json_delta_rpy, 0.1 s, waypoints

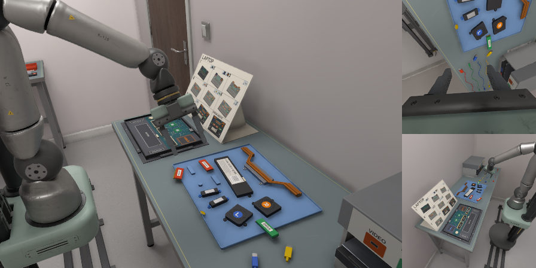R 404 -166 244, 17 -47 -87, 95 -15 27, 70. Base. Camera 166 -793 648, 35 80 -49, 90 -43 -5

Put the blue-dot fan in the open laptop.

{"arm": {"position": {"x": 62.3, "y": -42.3, "z": -103.3}, "rotation": {"roll": 31.4, "pitch": -8.1, "yaw": -34.0}}, "base": {"forward": 0.0, "left": -0.2, "turn_left": 0.0}}
